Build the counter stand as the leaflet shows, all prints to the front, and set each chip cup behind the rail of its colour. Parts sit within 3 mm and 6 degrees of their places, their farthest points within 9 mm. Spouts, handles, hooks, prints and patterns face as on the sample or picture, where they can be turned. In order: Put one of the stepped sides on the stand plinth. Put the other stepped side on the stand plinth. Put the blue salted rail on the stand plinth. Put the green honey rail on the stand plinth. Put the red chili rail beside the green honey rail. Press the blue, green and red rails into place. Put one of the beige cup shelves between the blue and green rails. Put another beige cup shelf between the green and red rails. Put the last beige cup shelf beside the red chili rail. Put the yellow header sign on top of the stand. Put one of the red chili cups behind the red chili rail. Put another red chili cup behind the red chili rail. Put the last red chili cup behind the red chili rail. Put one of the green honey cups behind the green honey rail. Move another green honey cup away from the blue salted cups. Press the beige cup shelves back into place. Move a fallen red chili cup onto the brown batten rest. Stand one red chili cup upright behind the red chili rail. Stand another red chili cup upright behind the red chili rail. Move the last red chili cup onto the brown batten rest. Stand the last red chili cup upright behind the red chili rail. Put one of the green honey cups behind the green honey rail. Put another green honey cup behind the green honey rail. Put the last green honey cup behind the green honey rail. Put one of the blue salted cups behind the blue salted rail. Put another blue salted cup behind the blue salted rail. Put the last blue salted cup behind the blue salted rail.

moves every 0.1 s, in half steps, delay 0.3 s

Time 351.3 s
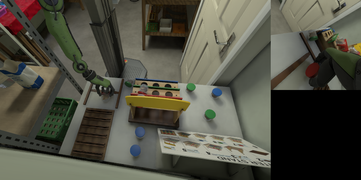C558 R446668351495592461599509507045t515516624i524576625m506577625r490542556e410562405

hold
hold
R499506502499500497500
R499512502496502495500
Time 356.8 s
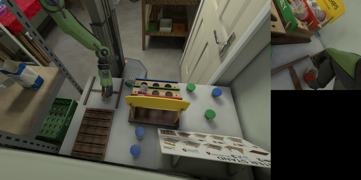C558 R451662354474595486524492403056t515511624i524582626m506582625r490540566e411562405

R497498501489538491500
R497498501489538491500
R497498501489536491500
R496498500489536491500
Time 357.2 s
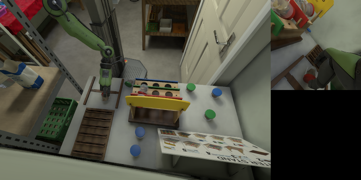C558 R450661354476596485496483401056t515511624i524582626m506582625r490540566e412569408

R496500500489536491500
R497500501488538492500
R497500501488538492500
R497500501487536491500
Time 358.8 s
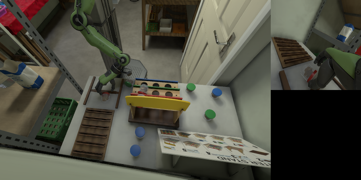C558 R448664354478593472411469466056t515511624i524582626m506582625r490540566e430591416

R500504500488524497500
R500502500491518496500
R502502501494510498500
hold
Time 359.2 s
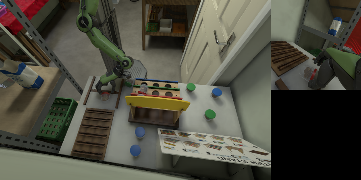C558 R448665354475591467406470487056t515511624i524582626m506582625r490540566e436594416

R499500502
hold
hold
hold
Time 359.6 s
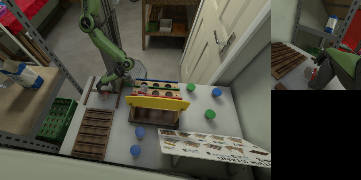C558 R448666354474591466405470493056t515511624i524582626m506582625r490540566e438595416

R497504498500502500500
R493510496
R493518493501504498500
R493520493
R493520493500502496500
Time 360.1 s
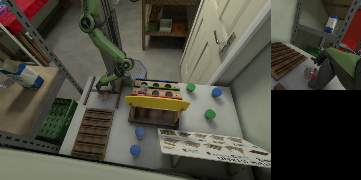C558 R447667354474591467405470493056t515511624i524582626m506582625r490540566e438595416

R494518494
R496516495
R498512496501500498500
hold
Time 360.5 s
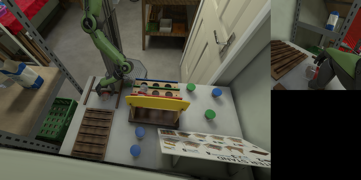C558 R446671352476591467404472495056t515511624i524582626m506582625r490540566e441596416

R500502500
hold
hold
Rt500505500i500495500m500495500
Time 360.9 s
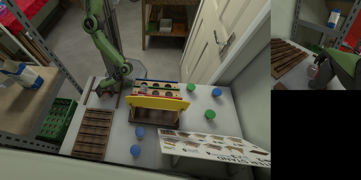C558 R445672352476592468404473495056t515511624i524582626m506582625r490540566e442596416

hold
Rt500505500i500495500m500495500
Rt500504500i500494500m500495500
Rt500499500i500498500m500501500
Rt500504500m500499500
Rt500510499i499497499m500497499r500500497
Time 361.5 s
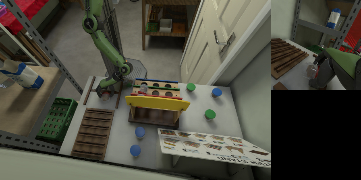C558 R445672352476592468404473495048t515515624i524577626m506577625r490540566e442596416

Rt501513498i499495499m500495499
R502496501r500500497
R502492501t501512498i499493499m500493499r500500497
R502486501499500502500
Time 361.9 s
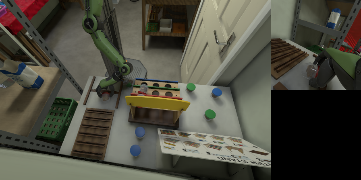C558 R445672352476592468404473495046t515516624i524576625m507577625r490541564e442596416

R502480501498500503500r500500497
R501478503498500503500
R501482503498498503500r500501497
R500486500
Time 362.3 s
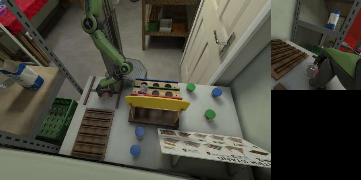C558 R446670352475591467404472495045t515516624i523576625m507576625r490541560e440595416

hold
Rr500501498
hold
hold
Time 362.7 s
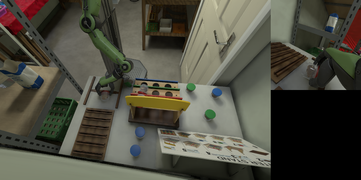C558 R446667352474590466405470494045t515516624i523576625m507576625r490542557e439594415

hold
R504496500503496502500
R509490501508492503500
R517482499511484505500
R523476498514478504500
R527472498517474506500
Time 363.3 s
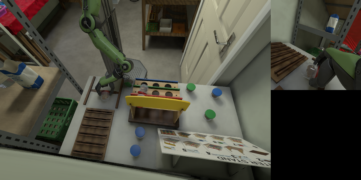C558 R447666352474591468405470491045t515516624i523576625m507576625r490542556e438594415

R529470500519472507500
R532468499518472509500
R532468499516470508500
R533470497516470508500
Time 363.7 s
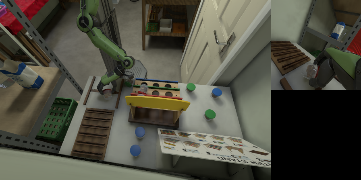C558 R452661352475593474410467471045t515516624i523576625m507576625r490542556e436592414

R532470499516470508500
R532470499516470508500
R532468499513470509500
R534468498513470509500
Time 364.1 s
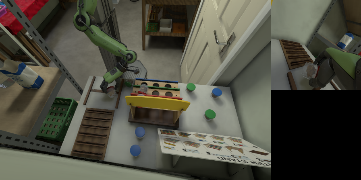C558 R459654352474594480421467448045t515516624i523576625m507576625r490542556e433589412

R534470498513468509500
R534470498512468510500
R534470498512468510500
R534472498512470510500
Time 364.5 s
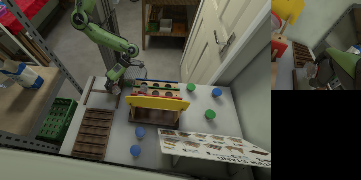C558 R465648352472595483437469429045t515516624i523576625m507576625r490542556e432586409

R535472497511468509500
R535472497510468511500
R534470496510468511500
R534472496510468511500
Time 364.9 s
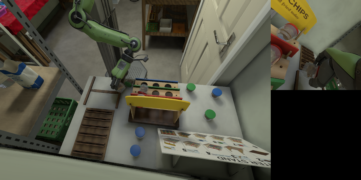C558 R472642351469594485457472414045t515516624i523576625m507576625r490542556e432584407

R537472495508468510500
R538472493507468512500
R536472492505468510500
R537476491505466510500
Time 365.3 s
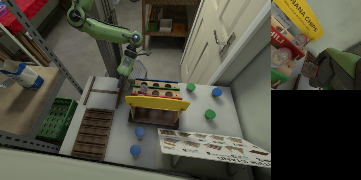C558 R479636350465592483481475405045t515516624i523576625m507576625r490542556e432581405

R538476489505466510500
R538476486502466511500
R538478486502468511500
R539480484502468511500
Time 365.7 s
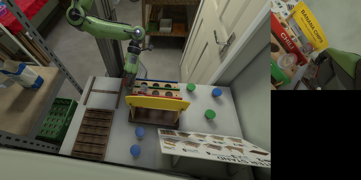C558 R487630348462590477506478403045t515516624i523576625m507576625r490542556e433579403

R539482484501466510500
R537484483499466509500
R537486483498466511500
R540488483498466511500
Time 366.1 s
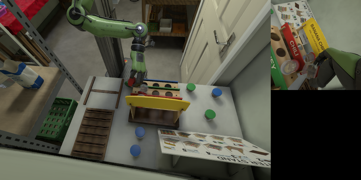C558 R495626344461587469530481407045t515516624i523576625m507576625r490542556e435578401

R540490483496466509500
R538492482496466509500
R538492482495466508500t500512498i500494499m499493498r499501500
R538496482495468508500
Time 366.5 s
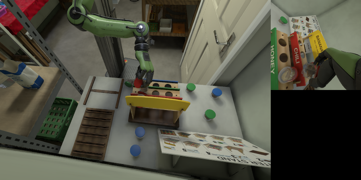C558 R503624340463583459554483417045t515516624i523576625m507576625r490542556e436577400

R537498483493468510500
R538500482492466509500
R538500482492466509500
R535502482489468510500
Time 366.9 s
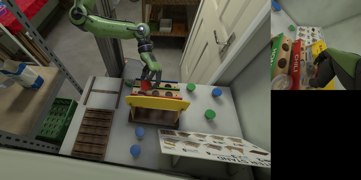C558 R511622336468579447573485433045t515516624i524576625m506576625r489543556e438578400

R534502481489468510500
R532504483487468509500
R532506483487468509500
R532508483485470509500
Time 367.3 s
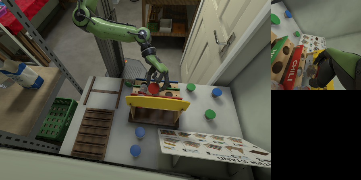C558 R519622331477573435587486453045t515516624i524576625m506576625r489543556e441580401

R530510483483470508500
R529512485483470508500
R526512486480472509500
R524514485480472509500
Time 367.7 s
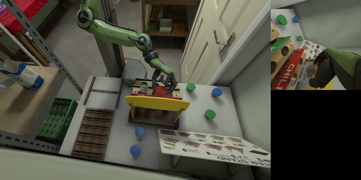C558 R526624327488564424596489475045t515516624i524576625m506576625r489543556e444583402

R523516486480474506500
R519518489480476506500
R515518491480478506500
R511516490480478506500
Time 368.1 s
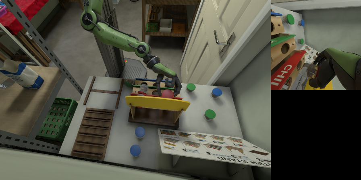C558 R532627324501553415600492497045t515516624i524576625m506576625r489543556e448586404

R509516494481482504500
R505512496483486504500
R504508498489490502500
hold
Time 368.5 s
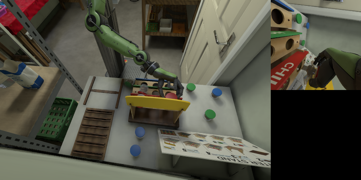C558 R535630321513540409599497512045t515516624i524576625m506576625r489543556e451588406

hold
R499498502500500500500
hold
R500500500
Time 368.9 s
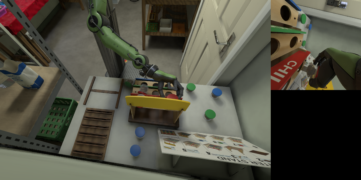C558 R536631321516535408599499517045t515516624i524576625m506576625r489543556e452589406

hold
hold
hold
R501508503497498501500
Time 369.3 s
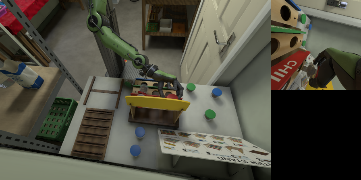C558 R535631321516535408599499517045t515516624i524576625m506576625r489543556e452589406

R501516506
R502520504497498501500
R502516501
R500516500
R499514502
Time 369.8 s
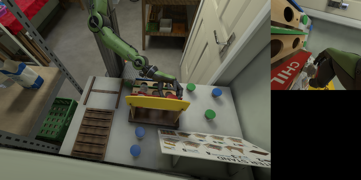C558 R536633322518534408598499518045t515516624i524576625m506576625r489543556e453590407

R499510502
hold
hold
hold
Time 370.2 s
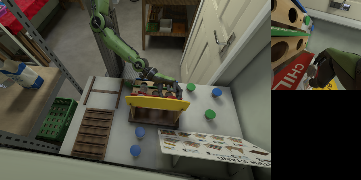C558 R536636322518534408598499519045t515515624i524576625m506576625r489543556e455591408

hold
Rt500506500i500497500m500497500
Rt501500500i500500501m500499500
Rt500499500i500502500m500501500
Rt500498500i500503500m500503500
Rt500497500i500504500m500504500
Rt500497500m500504500
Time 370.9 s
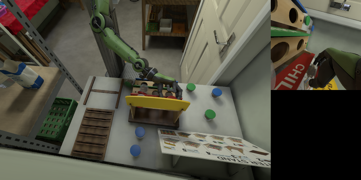C558 R536636322518534408598499519048t515514624i524577626m506577625r489543556e455591408

Rt500498500i500503500r500498504
Rm500502500r501497506
R501496503500500500500r501497507
R500492507502500501500r500499505
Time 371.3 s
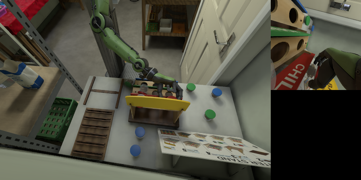C558 R536636322518534408598499519055t515511624i524581626m506581625r489543557e455591408

R497486512t500501500r500500504
R496482517503498502500
R496480521503498502500
R495480523503498502500
